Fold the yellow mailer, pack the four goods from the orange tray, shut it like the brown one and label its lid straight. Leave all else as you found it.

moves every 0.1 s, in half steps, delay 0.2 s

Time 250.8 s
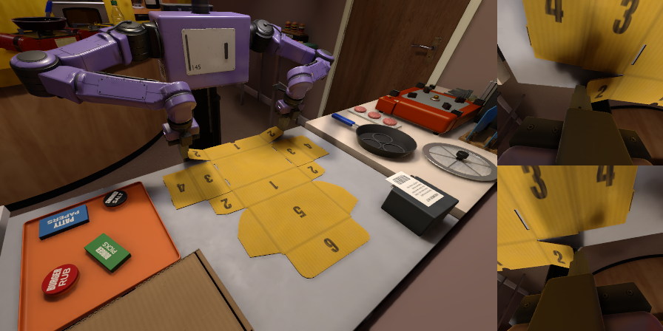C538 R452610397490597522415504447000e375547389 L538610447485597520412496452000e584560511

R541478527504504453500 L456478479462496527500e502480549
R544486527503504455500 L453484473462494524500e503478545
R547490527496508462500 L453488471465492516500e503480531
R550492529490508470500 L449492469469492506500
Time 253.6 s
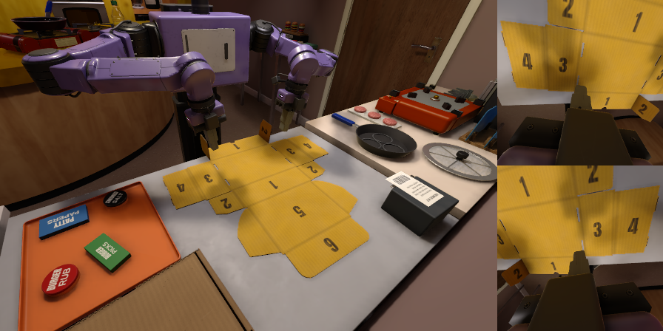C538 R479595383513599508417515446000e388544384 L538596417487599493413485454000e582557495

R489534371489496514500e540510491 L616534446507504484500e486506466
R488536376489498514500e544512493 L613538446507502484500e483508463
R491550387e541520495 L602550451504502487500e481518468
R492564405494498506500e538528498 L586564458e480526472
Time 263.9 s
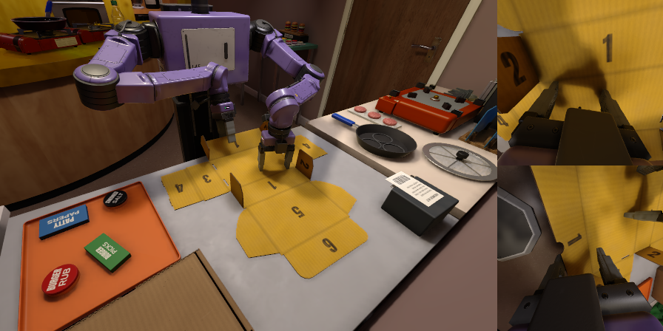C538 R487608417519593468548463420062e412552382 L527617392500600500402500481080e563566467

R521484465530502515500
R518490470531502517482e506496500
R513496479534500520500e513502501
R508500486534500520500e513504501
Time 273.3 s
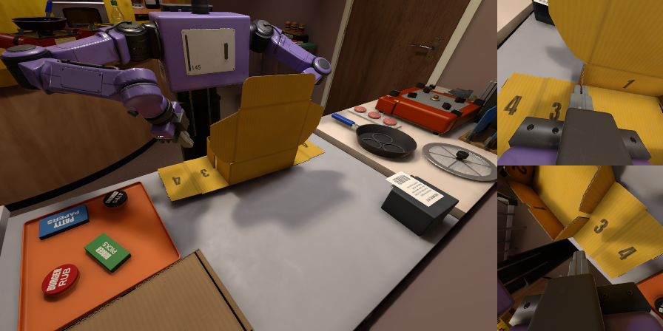C538 R460592382528586542488547413000e368544393 L538604408540550423414491449002e581567503

R447500445525538494500
R447500445525538494500 L501508504499500507500
R446500444527538493500
R446498444527538493500
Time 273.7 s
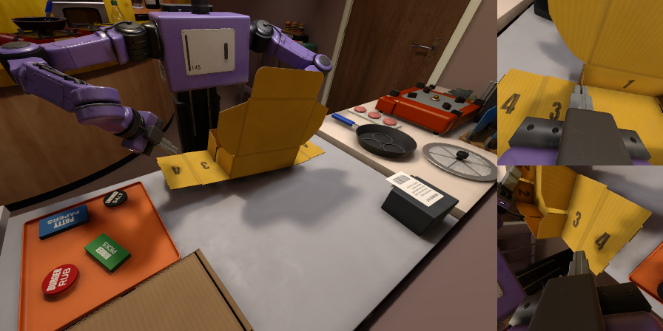C538 R451592373542578547471560426000e361543397 L539604408536549421415482450002e582565507

R447500445527538493500
R450506445525538494500
R460524452525536494500
R474544463525536494500e497518506
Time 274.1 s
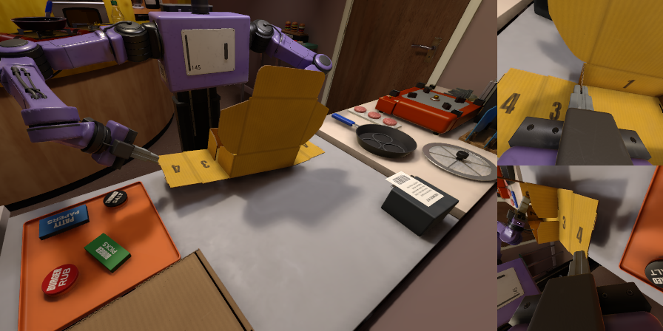C538 R442592364556568548459572444000e358543401 L539604408536549421415481450002e582565507

R498570484521530496500
R523584506514522497500
R551578528
R570560541
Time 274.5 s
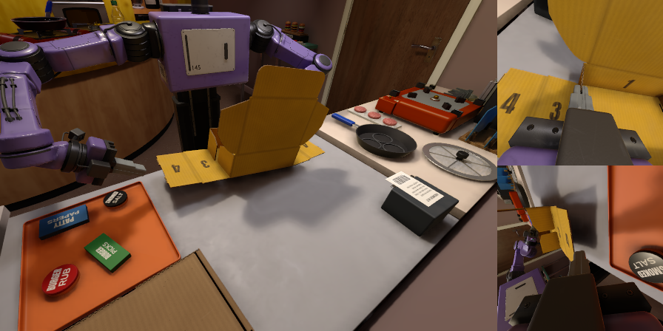C538 R437598357567559544452581465000e357545402 L539604409536549421415481450002e582565507

R570528541
R555506532500500500500
R531494520
R516494510
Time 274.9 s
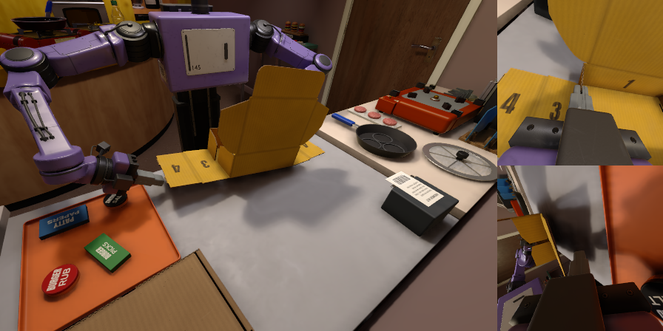C538 R446609362570557543451582470000e359548400 L539604409536549421415481450002e582565507

hold
hold
hold
R499484510500502500500 L497508500504500499500
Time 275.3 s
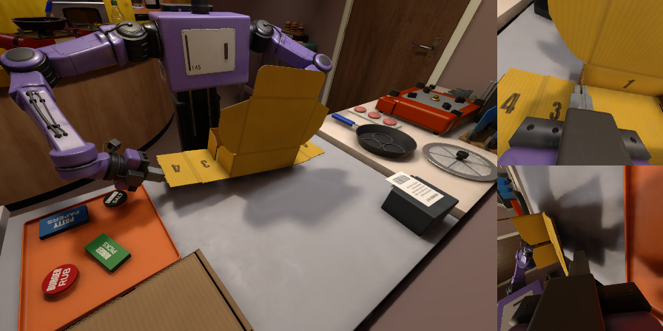C538 R450608365570557543451582470000e359548400 L539604409536549420415481450002e582565507

R499468518500504500500 L496508499507500493500
R511446525 L493508499510500490500
R527436527 L491508497510500487500
R543432528 L491508497510500487500
R551434531 L491508497511500486500
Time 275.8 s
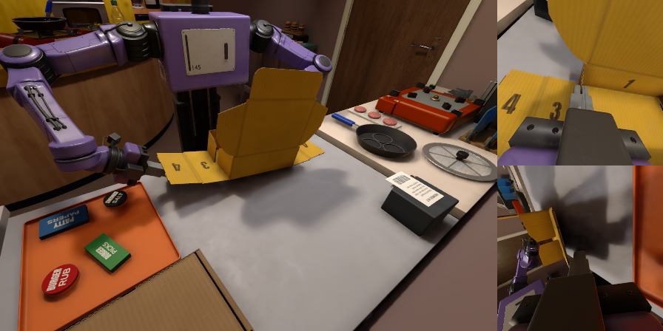C538 R450604367570558542451582470000e357546402 L539604408538549422415485450002e582566505

R558440532 L491508497511500486500
R562446536e513504490 L491508497510502484500
R568456539e517506486 Le490512487
R571464542 L496508499
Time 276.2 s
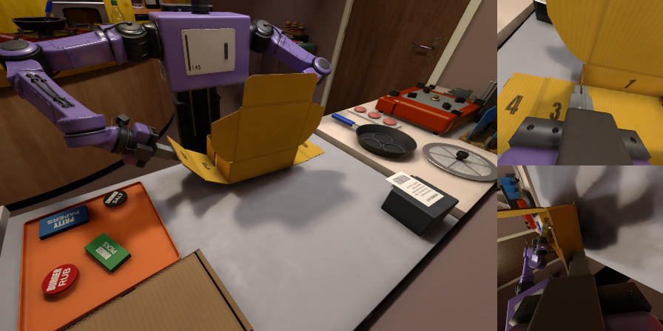C538 R458593372570558541451582470000e356544402 L538604408542551425415494448002e580568501

R574474542
R574484542499500501533
R564508532494500511500
R552528521487500521540
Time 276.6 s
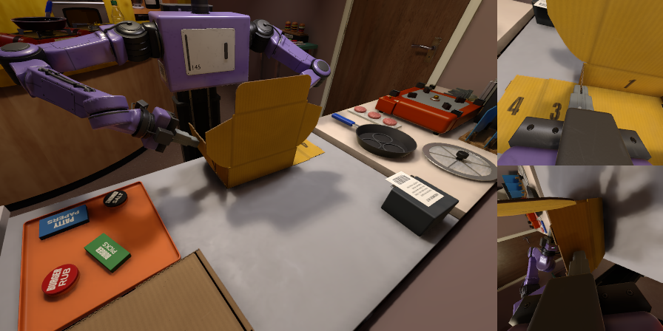C538 R470586379570558542451582470000e360545399 L537604407544550426414500449002e579569499

R540544511480502528524
R531550508476506530523
R523550506469512528500
R520548503465516524509e521502487
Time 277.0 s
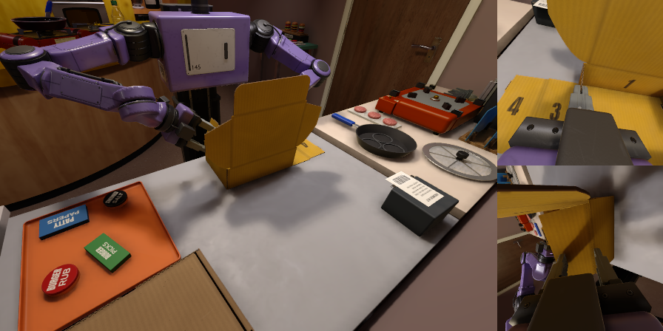C538 R479589384564566538443575466054e366545394 L537604407544551426414500449002e579569499

R517548500461516523500e521504487
R518546501459516521500e527504484
R514542500459514524500
R511538500461512526496
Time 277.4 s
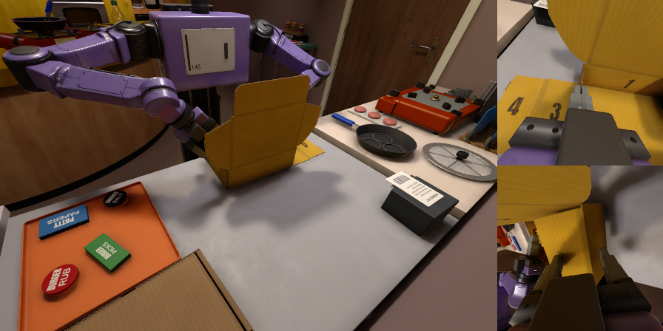C538 R483597385556581519430558458073e371545391 L537604407544550426414500449002e579569499

R508536497461508529500
R504538496461506529492
R501540493461506529500
R497542492461504529489
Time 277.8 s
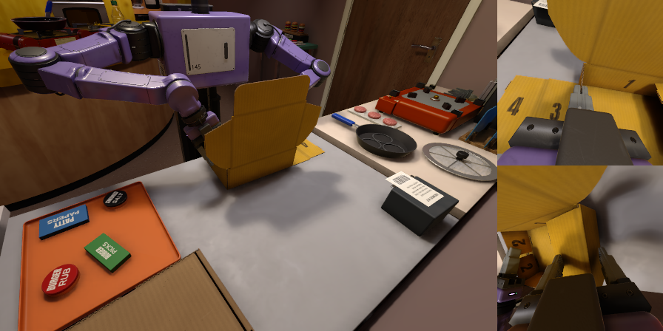C538 R485604385544590496420537452069e378544387 L537604407544550426414500449002e579569499

R494544492462504527500e561508481
R494544492465502524500e556514486
R490530490475502517500e531510491
R486514489487500510487e510506499
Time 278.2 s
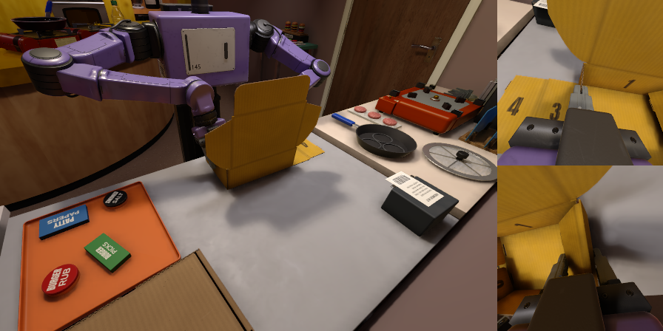C538 R485610384529592474415512449050e388544384 L537604407544550426414500449002e579569499

R486504489
R486502489500500500490
R484502490500500500486
R483502489499500501490
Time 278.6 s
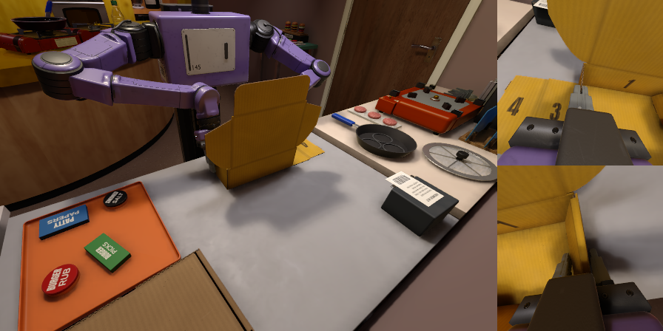C538 R483614382522590463414500449038e391546383 L537604407544550426414500449002e579569499

R484502490500500503490
R486504489499500504490
R484504490499502504490
R484504490499502504491
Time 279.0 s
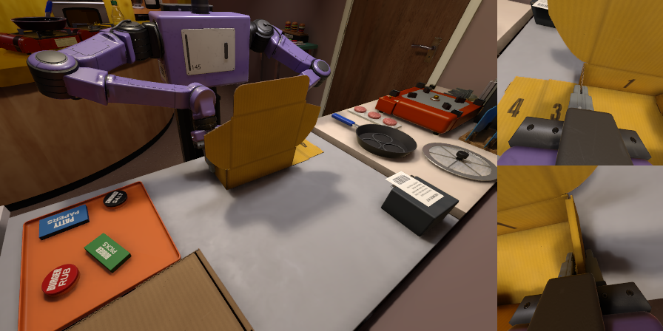C538 R481614381524590464414502448022e388546384 L537604407543550425414500450002e579569499

R487504493500500503492
R490504493500500503492
R493506496500500503493
R494504494500502503493
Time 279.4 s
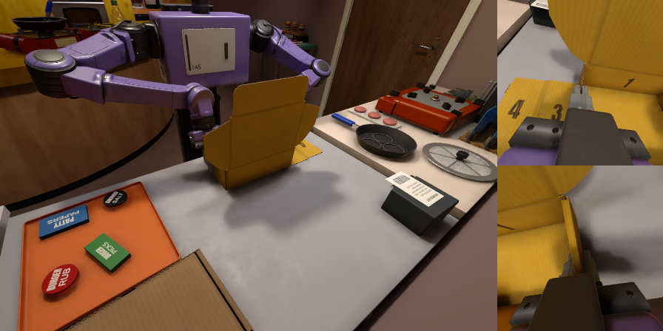C538 R480613380523590464414501448014e387545384 L536604407542550425413500451002e579569500

R494506494500502503493
hold
R496504496501502501509
R499504499
R501506501
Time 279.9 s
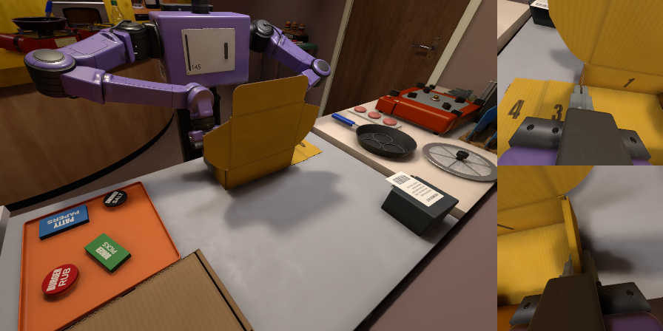C538 R480613380523590463415501448013e387545384 L536604407542550424413500451002e579569500

R501512501
R501520501
R501526501500500500509
R501526501
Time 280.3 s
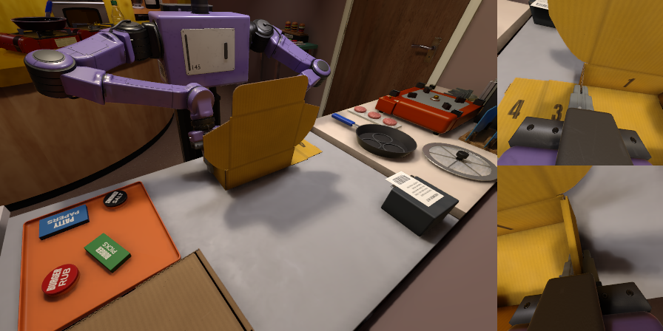C538 R479614380522590463414500449015e387545384 L536604407543550425413500451002e579569500

R500526500
R501526499
hold
hold
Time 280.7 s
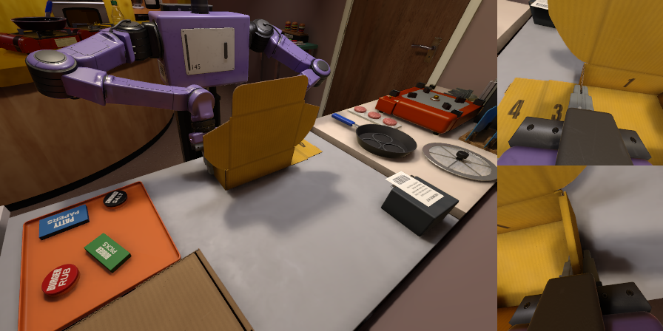C538 R479615381522591465414500449015e388545384 L536604407543550425413500451002e579569499

hold
hold
R501512499496500499490 L506504497
R500502500 L503498494503496500512
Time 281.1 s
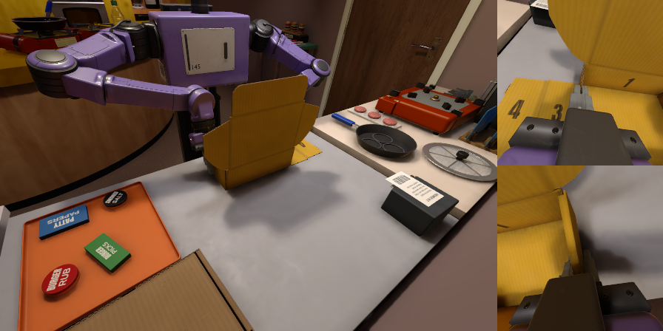C538 R479615381521591465414500449015e388545384 L536604407543550425413500451002e579569499

R500498500 L503494494
L501490496
R501500501497500497500 L503474500
L501456504501498501500
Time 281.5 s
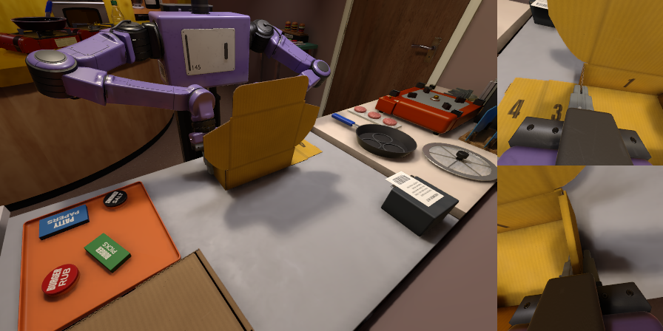C538 R479615381521591465414500449015e388545384 L536603407543551425413500450002e579569499

R500504500 L504440504503502511500
L511436506507508524500
L528448505510512532500
R500502497 L544466507513516538500
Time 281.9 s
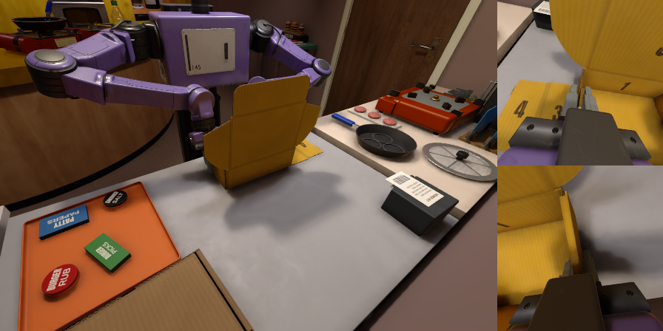C538 R479615381521591464414500449013e388545384 L536597407543552426414499450014e580567498

R500502492499500496500e490510504 L555486507514518542500
R498502482 L562498505513518544500
R497502466501500493500 L565502505513518544500
R494502452503502489500 L567504507513518544500
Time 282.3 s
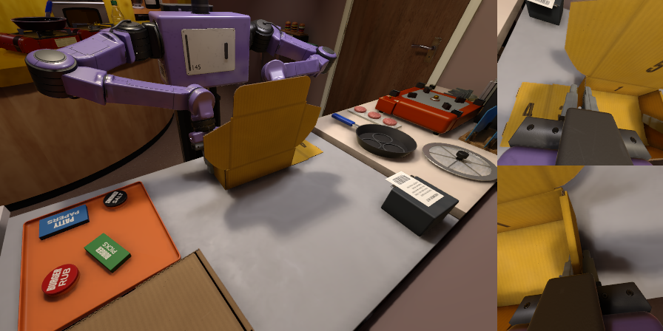C538 R479615381521591464414500449013e388545384 L542591409525564427411485456014e585556510

R491504438506502486500 L567504507513518544500
R491504429507502484500 L565504505513518544486
R491504421506502483500 L565504505514518542500
R491502418506502483500 L565504505514518542500
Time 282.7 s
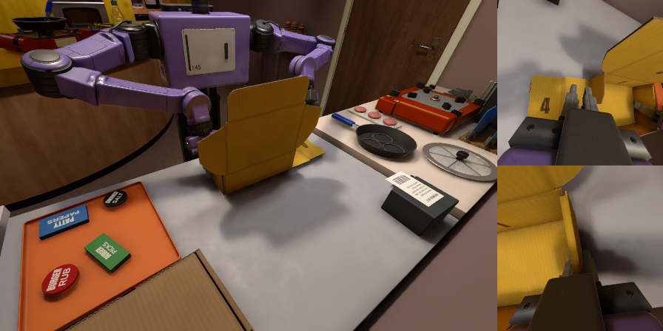C538 R479615374525591466414505449013e384545385 L553591410499573432414465464014e586547525

R491502424504502484500 L565504508513518544500
R491502432503502486500 L565504508513518544500e500514489
R493502448501502487500e483506509 L561508507513520544500
R496502462501502490500e487510507 L554520505513520544500
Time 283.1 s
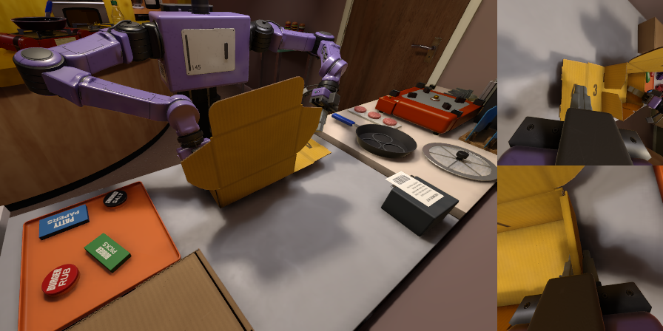C538 R477615362532590471414514451013e379545387 L564592411475575439421447468000e586545528

R498502476 L537536503513520544500
L516552498513518544500
R500502494 L493562496514518542500
L472564489514516540500
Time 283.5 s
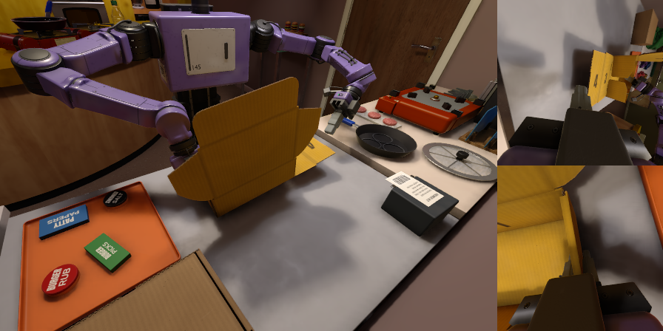C538 R476615355536589472414519452013e377546388 L574595413450569449433431472000e586549523

L446562478511512528500
L428554465
L426532464501502504500
L440506466
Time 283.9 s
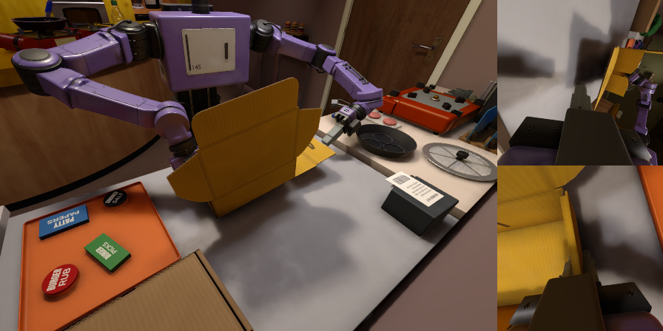C538 R476615355536589473414519452013e377546388 L571605411430559459448419472000e585556512

L465494479
L484494490
hold
hold
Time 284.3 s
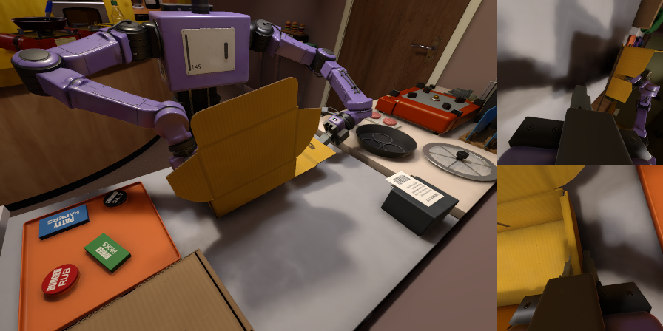C538 R476615355536589472414520453013e377546388 L561609405428557460450418472000e584558507

hold
R501504499496500501500 L493484496e500502500
R501504499493500507500 L486468492e501498501
R501504499492500511500 L473446485
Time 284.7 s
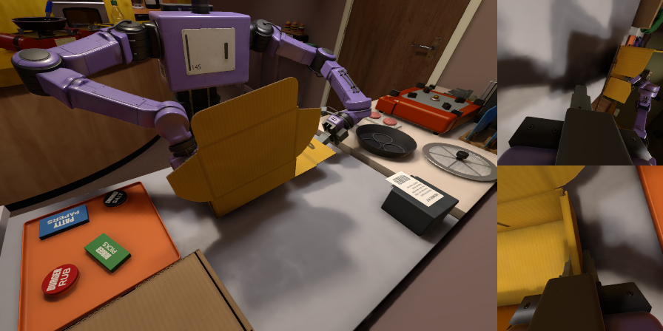C538 R476615355536589472414520452013e377546388 L560608405428558460450418472000e584558507

R501502499490500513500 L465436479
R501502499489500514500 L455432475
R503502497487498513500 L447434471
R504502499489498514500 L440440466
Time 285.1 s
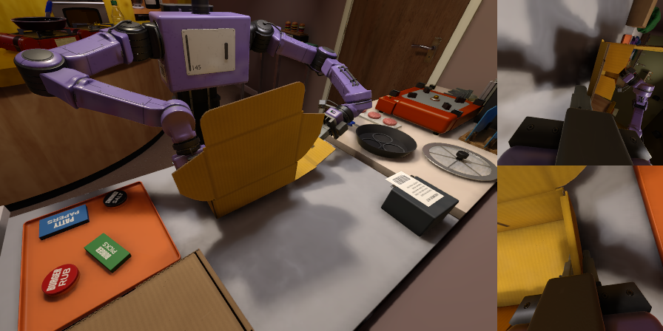C538 R476615355529591469413512452013e379545387 L556600403429558460450418472000e585557507

R503502500489498514500 L436448465e497492469
L432456461e494498466
R501502499 L429464461
L425474459
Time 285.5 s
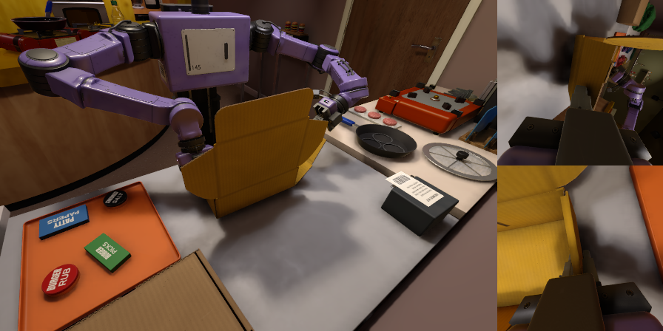C538 R477615355522591465413502451013e383545385 L546590397429558461449418472000e585554503

L425484459501500499533
L438508461506500489500
L456528465511500477540
L469544472514496469521e484488448
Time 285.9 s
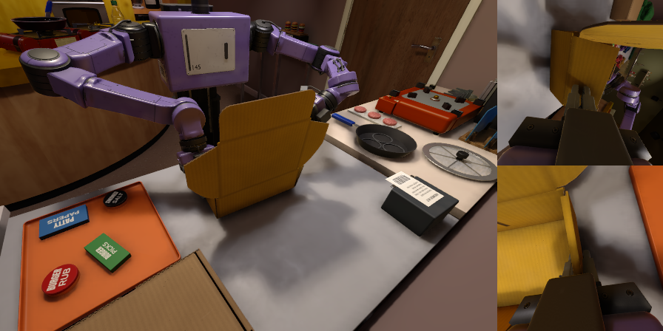C538 R477615355521591464413501451013e384545385 L534586390429558461449419472024e584554496

L477548478514494463515
L483550483508488460500
L489548486503484458509
L490548487497482455500
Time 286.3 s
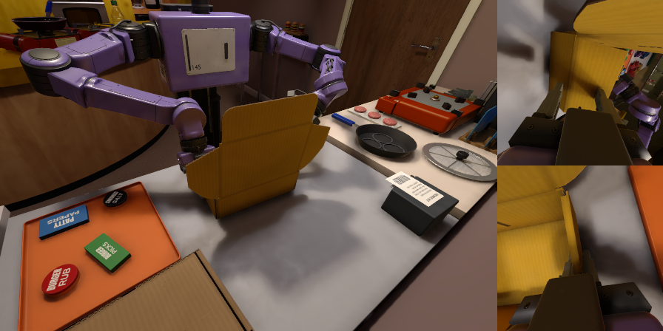C538 R477615355520591464412500452013e385544385 L528592386441572465437431465064e581551487

L490546487495484453500
L491542489500488452500e483478461
L496538490503490452495e479482456
L499536493505492452500
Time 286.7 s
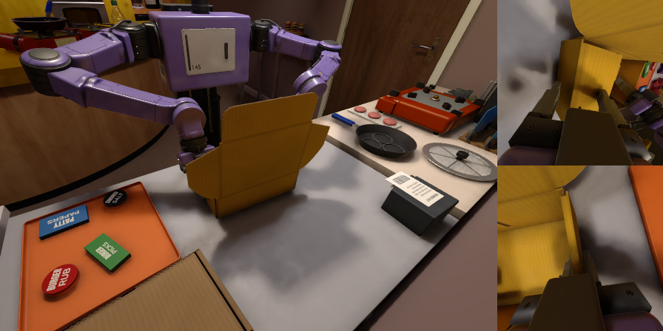C538 R477615355520591463413500451013e385544385 L526600383465584460425449458073e580547483

L501538496504492450493
L504540499504494450500
L507544499504496450489
L511544500504498453500e463494452
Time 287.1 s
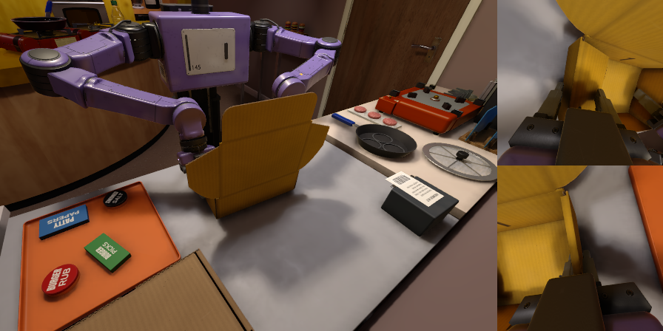C538 R477615355520591464413500451013e385544385 L526606382492592461416472453061e576544475

L513540501504498459500e464498456
L516528504503498472500e480504477
L516514507501500484486
L516504507
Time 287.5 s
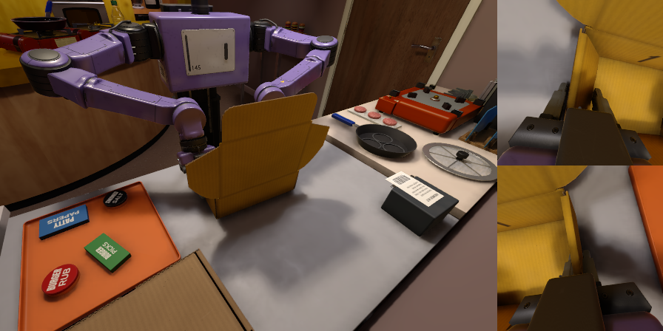C538 R477615355520591464413500451013e385545385 L527613382516591463413496452051e570542466

L516502510500500497490
L516500507500500500487
L518502507501500499490
L518502507503500497490
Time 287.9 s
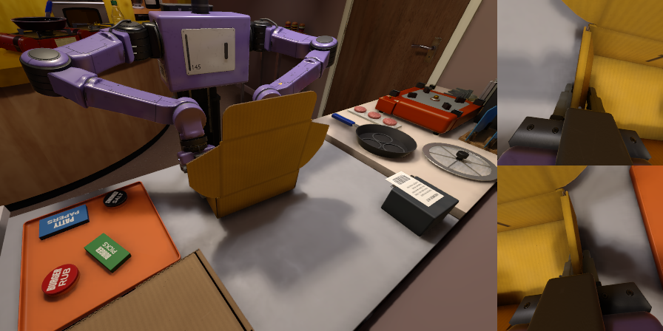C538 R477615355521591464413500451013e385544385 L529614384520591463412499452029e570542466

L517502508501500496490
L517502508501498496490
L518502507501498496491
L517504506503500497492
